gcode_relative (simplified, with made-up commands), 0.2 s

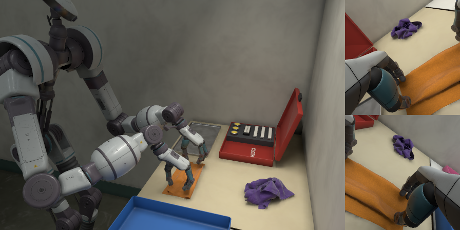R 645 -44 44, -1 0 -100, 100 1 -1, 46, tips 21 24 153, 30 90 155, 6 90 155. L 649 173 44, -2 0 -100, -100 0 2, 41, tips 22 -26 153, 30 -88 155, 6 -88 155. Base. Camera 974 -1063 802, -30 87 -38, 94 33 0

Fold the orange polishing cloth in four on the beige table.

T1 G91 G1 X7.8 Y-0.9 Z0.8 A0.0 B0.0 C0.0 S39.2
T1 M100 (thumb) 0.0 -0.7 0.0
T1 M100 (index) 0.0 -3.5 0.0
T1 M100 (middle) 0.0 -3.6 0.0
T2 G91 G1 X5.6 Y0.2 Z0.6 A0.0 B0.0 C0.0 S35.5
T2 M100 (thumb) 0.0 -0.2 0.0
T2 M100 (index) 0.0 0.7 0.0
T2 M100 (middle) -1.0 1.0 0.0
